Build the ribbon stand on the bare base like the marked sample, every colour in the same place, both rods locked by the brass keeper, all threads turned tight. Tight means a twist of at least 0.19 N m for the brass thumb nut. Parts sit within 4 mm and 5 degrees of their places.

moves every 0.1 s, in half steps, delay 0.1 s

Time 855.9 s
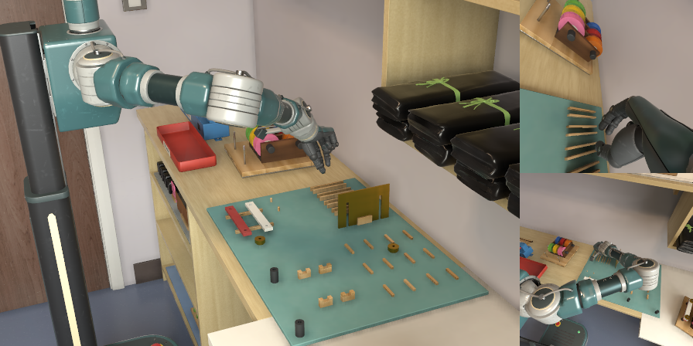C525 R534680633535594501522491597017t515529624i524562625m506562625r490541566l479539559e481602543

R517496471496482494500e502446510
R516494472496484496500
R519496471496482494500
R523496463496476491500
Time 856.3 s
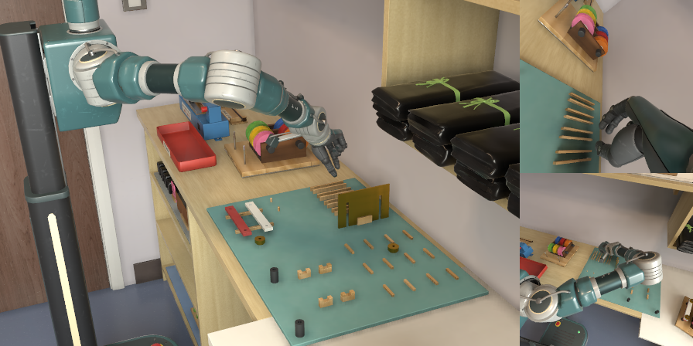C525 R539679626540592504509492599018t515530624i524563625m506563625r490541566l479539560e481592543

R527496451496472491500
R532492447496468491500
R534492446495466488500
R536492447495466488500e494526495
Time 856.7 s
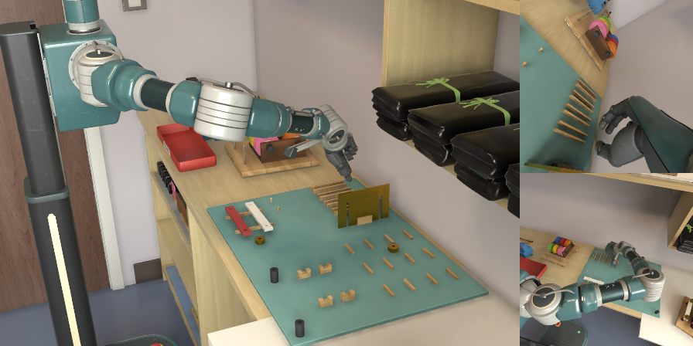C525 R547678615544589510488495599018t515530624i524563625m506563625r490541566l479539560e476604535

R534494450495470488500e501516503
R523502467497478492500e506514510
R510514480497488496500e508514511
R502512492
